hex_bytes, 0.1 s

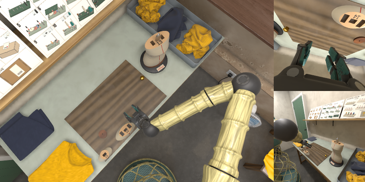R -41 1273 209, -46 74 49, -72 2 -70, 55. Base. Camera 1452, -1 97 26, 100 1 0

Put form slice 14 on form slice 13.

8B792083E7E67D87E3827800800800
